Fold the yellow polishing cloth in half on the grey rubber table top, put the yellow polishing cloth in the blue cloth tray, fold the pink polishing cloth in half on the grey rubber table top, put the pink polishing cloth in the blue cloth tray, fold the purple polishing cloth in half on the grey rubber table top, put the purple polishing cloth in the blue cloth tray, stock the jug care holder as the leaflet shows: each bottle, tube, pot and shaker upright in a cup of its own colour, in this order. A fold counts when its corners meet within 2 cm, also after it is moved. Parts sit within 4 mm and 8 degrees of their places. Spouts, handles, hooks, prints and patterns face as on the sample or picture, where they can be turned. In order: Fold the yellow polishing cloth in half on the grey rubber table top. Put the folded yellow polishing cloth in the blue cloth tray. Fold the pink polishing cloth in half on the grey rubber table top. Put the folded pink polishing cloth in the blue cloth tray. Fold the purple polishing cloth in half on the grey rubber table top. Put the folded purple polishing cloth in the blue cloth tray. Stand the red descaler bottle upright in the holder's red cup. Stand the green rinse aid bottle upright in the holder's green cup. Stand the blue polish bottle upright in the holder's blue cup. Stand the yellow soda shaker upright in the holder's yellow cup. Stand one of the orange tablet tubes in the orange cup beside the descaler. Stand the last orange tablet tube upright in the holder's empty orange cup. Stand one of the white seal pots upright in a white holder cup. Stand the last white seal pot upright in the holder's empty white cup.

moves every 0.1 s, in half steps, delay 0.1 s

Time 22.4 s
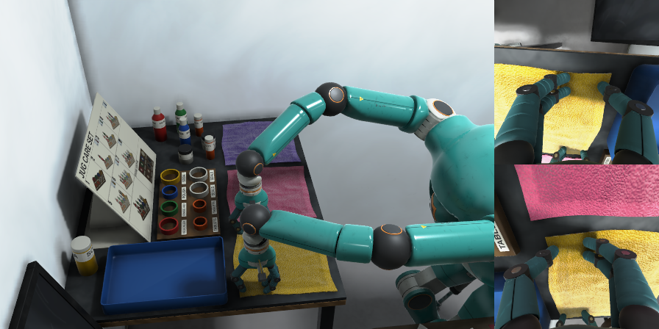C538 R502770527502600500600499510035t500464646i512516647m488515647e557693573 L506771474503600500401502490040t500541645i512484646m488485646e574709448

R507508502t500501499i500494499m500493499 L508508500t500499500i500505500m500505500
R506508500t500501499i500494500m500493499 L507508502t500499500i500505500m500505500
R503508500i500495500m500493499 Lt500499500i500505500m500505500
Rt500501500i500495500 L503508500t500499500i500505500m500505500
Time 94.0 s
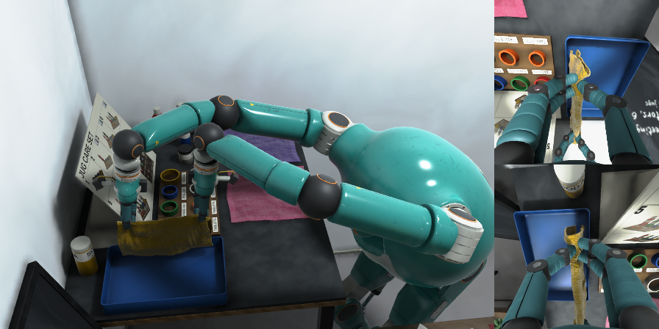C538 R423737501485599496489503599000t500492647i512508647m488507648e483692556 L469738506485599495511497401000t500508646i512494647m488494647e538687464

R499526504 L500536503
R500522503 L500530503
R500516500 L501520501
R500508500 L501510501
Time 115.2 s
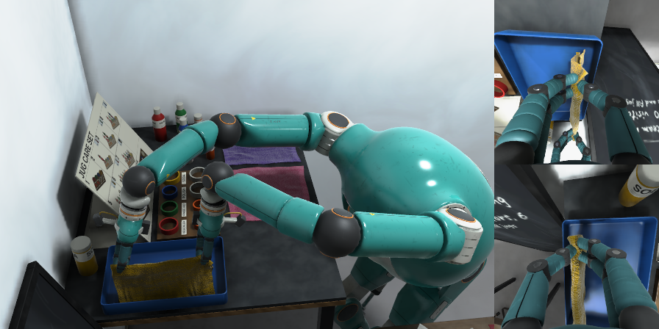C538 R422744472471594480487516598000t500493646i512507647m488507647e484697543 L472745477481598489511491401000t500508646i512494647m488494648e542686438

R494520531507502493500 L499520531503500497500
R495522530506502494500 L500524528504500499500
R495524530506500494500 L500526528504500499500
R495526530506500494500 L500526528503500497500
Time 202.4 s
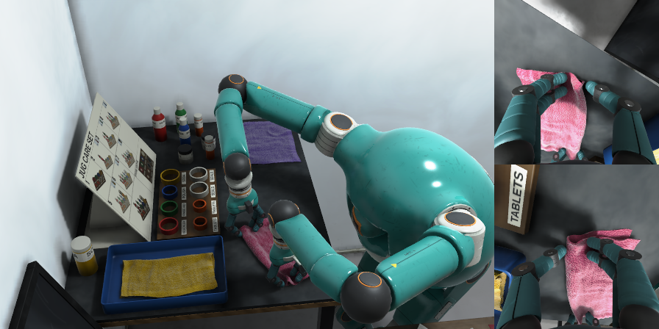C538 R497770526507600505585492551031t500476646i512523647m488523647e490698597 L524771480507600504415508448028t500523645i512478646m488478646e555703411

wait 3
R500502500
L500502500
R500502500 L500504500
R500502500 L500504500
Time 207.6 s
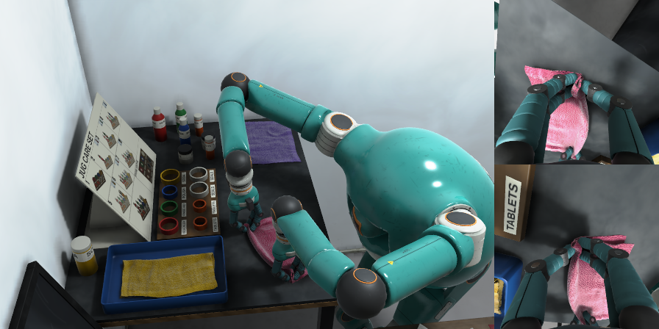C538 R498770529507600504585492551005t500488647i512510648m488509648e492699600 L526771484507600504415508448004t500514646i512493647m488493647e553703414

Rt500516493i500489495m500489495 Lt500494498i500504499m500504498
Rt500520491i500486494m500486493 L497504500t500489495i500509497m500508495
Lt500484493i500513495m500512494
Lt500484492m500512494
hold
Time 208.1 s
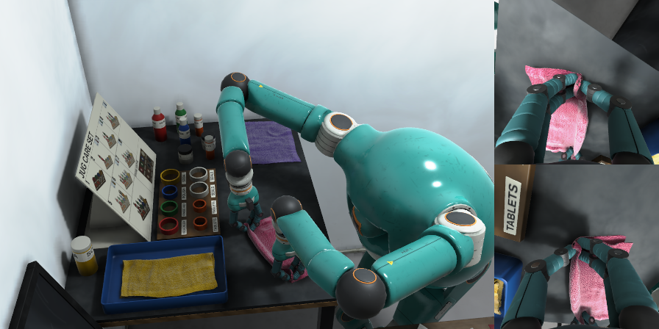C538 R497770529507600504585492551001t500491646i512509647m488509647e492699600 L525771484507600505415508448001t500512646i512494647m488494646e553703414

hold
R503496503 L501498501
R506490506 L503490503
R511482509499498501500 L506482506499500501500
R514474509 L508474509
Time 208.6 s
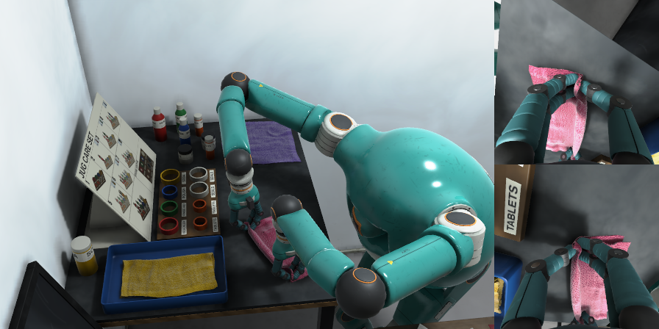C538 R498769530507600504585492552001t500491646i512509647m488509647e493698602 L526769484507600504415508448000t500512645i512495646m488495646e553702414

R517466509499500501500 L510466510499500501500
R517460509499500501500 L510460507497500503500
R513452507497500503500 L510452507497500503500
R508446503497498503500 L510446504499500504500
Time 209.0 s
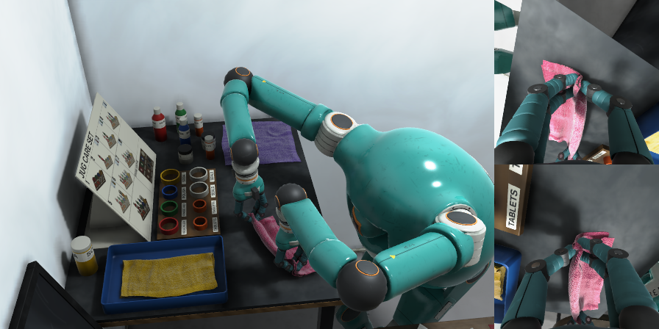C538 R501762532505600503585494552001t500491646i512509647m488509647e495696604 L528763486505600503415506448000t500512645i512495646m488495646e553698415

R503438497499496504500 L510440502499498504500
R500436492499496504500 L510436499497494503500
R502440490497494503500e506476494 L509440497497494503500
R500446489497494503500 L506446497497494503500i500511495
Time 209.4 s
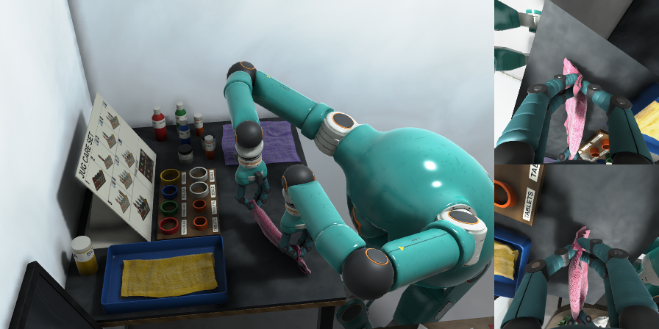C538 R502747531502600501584498555001t500491646i512509647m488509647e497691605 L530748486502600501416502446000t500512645i512495646m488495646e556689416

R496458484499492501500 L502458493497490503500
R492470477499488501500 L499470490499488501500
R482476467499484501500 L495476483500486500500
R474478461500484500500 L492478477500484500500
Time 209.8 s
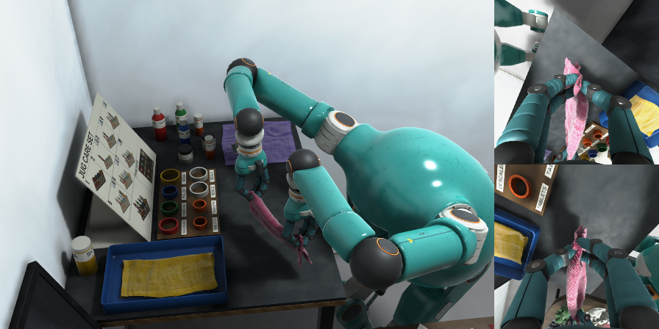C538 R502739528501600500580500560001t500491646i512509647m488509647e496688602 L530740485500600500420500440000t500512645i512495646m488495646e558685416

R467480454501484501500 L489480474500484500500
R461482448500484500500 L486482471500484500500
R459486446500484500500 L484486469500484500500
R459488446499484501500e487492446 L484488469500484500500
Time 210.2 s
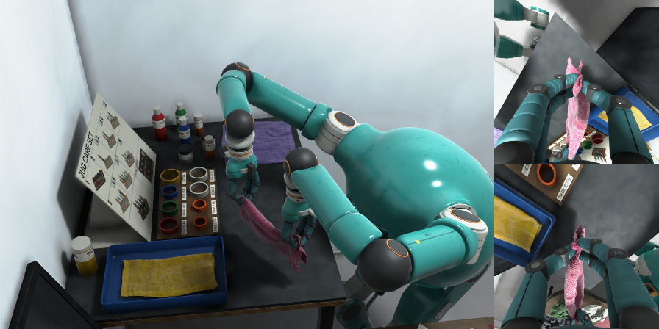C538 R495735518501600500572500569000t500491646i512509647m488508647e492687592 L528735480500600500428500431000t500512645i512495646m488495646e562683413

R460490444499484501500 L485490470499484501500e517490489
R461492448499484501500 L485492473499484501500
R463496453499484501500 L483494477500484500500
R464498454500484500500 L482496478500482500500
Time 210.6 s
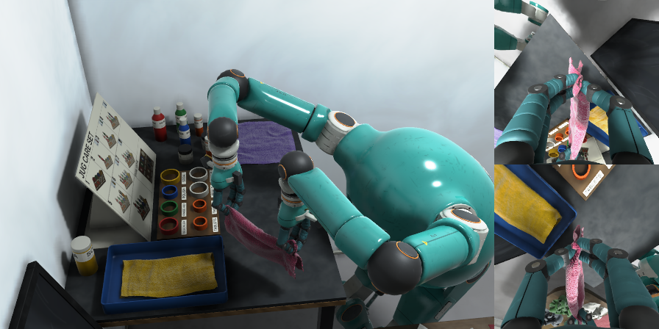C538 R486732506500600500563500578000t500491646i512509647m488508647e489686580 L525733473500600500437499423000t500512645i512495646m488495646e565682410

R465496453500482500500 L482496478500482500500
R465496453499482501500 L481496480500484500500
R464498454499484501500 L479498481500484500500
R463498455500484503500 L479498481499484501500t500485493
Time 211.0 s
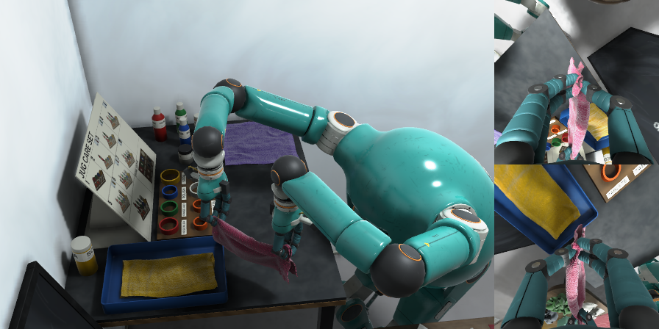C538 R478731496501600500552500585000t500491646i512509647m488508647e487687569 L521732468500600500447500415000t500512645i512495646m488495646e566682409

R465498458500484503500 L479498481499484501500
R470500463499486501500 L481498483500486500500
R476500470500488500500 L483498488501488501500
R481500474500490500500 L486500491501490501500
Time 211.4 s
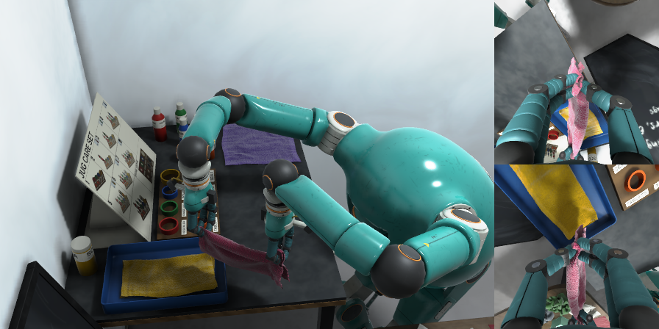C538 R471731487500600500542500591000t500492646i512509647m488508647e487689558 L516732464500600499457500410000t500512645i512495646m488495646e566683409

R485498481499494501500 L490500493500492500500
R487500487499496501500 L493500496
hold
R500500497500498500500
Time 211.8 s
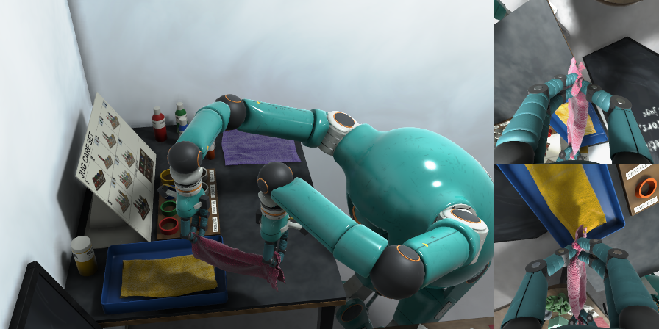C538 R467731482500600500537500593000t500492646i512509647m488508647e488689552 L514732463500600500463500407000t500512645i512496646m488495646e565683409

hold
hold
hold
hold
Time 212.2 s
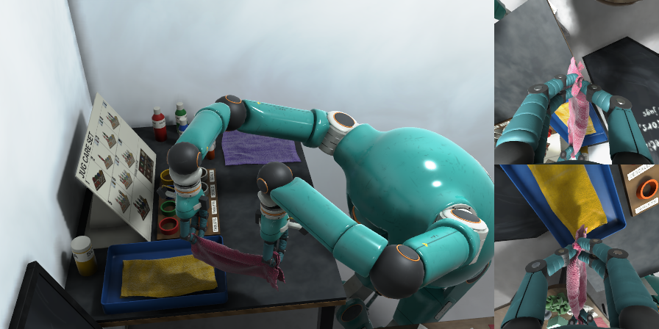C538 R467731482500600500537500593000t500492646i512509647m488508647e488689552 L514732463500600500463500407000t500512645i512496646m488495646e565683409

hold
hold
hold
hold
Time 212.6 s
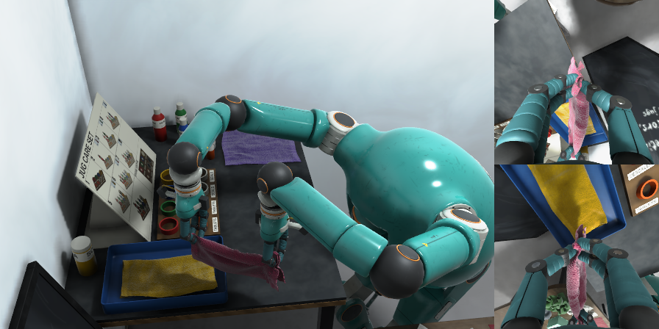C538 R467731482500600500537500593000t500492646i512509647m488508647e488689552 L514732463500600500463500407000t500512645i512496646m488495646e565683409

hold
hold
hold
hold
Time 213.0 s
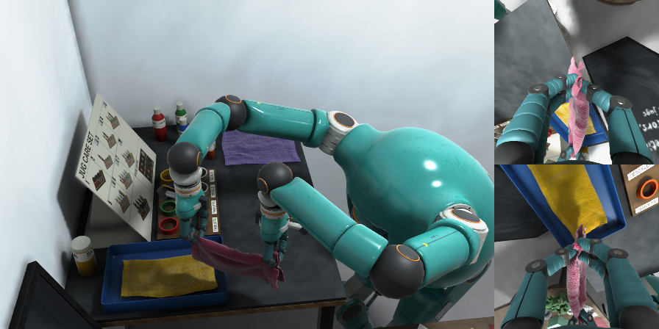C538 R467731482500600500537500593000t500492646i512509647m488508647e488689552 L514732463500600500463500407000t500512645i512496646m488495646e565683409

hold
R499500501 L500500500500498500500
R494500500500498500500 L494500503500496500500
R489500500500494503500 L489500505500494500500
R482500498500490503500 L483500508501492501500
